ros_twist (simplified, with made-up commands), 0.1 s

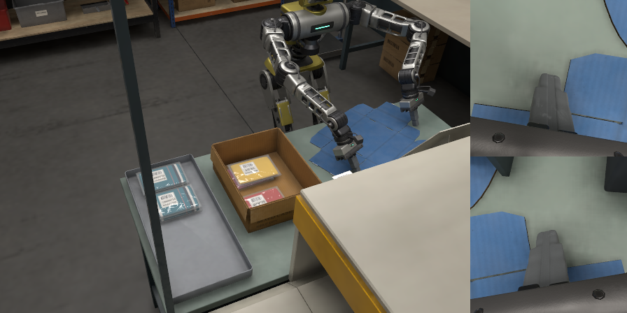R 728 -204 16, 56 20 -81, 34 -94 0, 0. L 585 197 15, 40 15 -90, 34 -94 0, 0. Base. Camera 1684 -1148 1200, -68 31 -66, 42 91 0

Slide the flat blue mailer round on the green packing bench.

right_twist: {linear: {x: -0.015, y: 0.051, z: 0.010}, angular: {x: 0.00, y: 0.00, z: 0.00}}
right_gripper: {position: 0.000}
left_twist: {linear: {x: 0.016, y: -0.038, z: 0.010}, angular: {x: 0.00, y: 0.00, z: 0.00}}
left_gripper: {position: 0.000}
cmd_vel: {linear: {x: 0.000, y: 0.000}, angular: {z: 0.00}}
